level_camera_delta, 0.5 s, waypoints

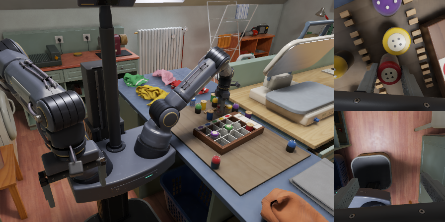R -195 461 402, 0 100 0, -84 0 -55, 110. L 359 688 1281, 0 100 0, 12 0 -99, 39. Base. Camera 1598, 2 50 87, 100 -4 0

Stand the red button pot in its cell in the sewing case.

R500500500500500500500 L505441490500500500494 B500500500
